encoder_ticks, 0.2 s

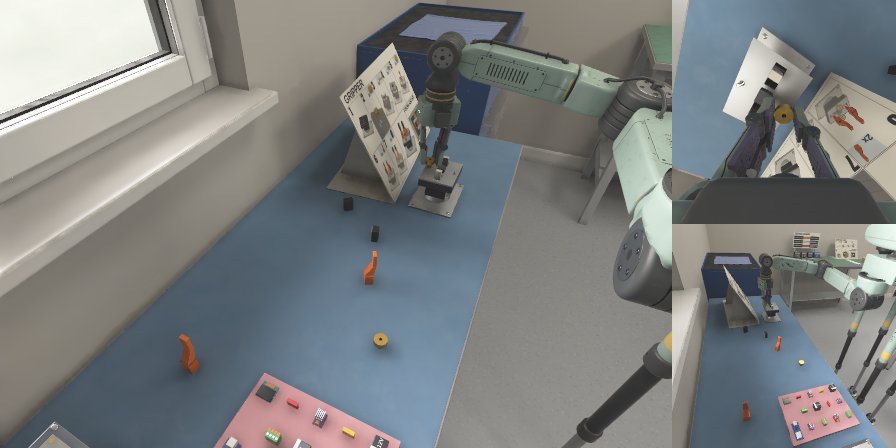R joints 84 95 -83 89 95 -97 -121, 655 -352 114, -1 0 -100, 80 60 0, 23. Torso joints 618. Base. Camera 405 480 627, 41 -63 -66, -85 -53 -2
3005,3131,1103,3063,3130,941,673,23,618,0,0,2048

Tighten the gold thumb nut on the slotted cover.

3005,3140,1094,3062,3141,951,1019,16,618,0,0,2048
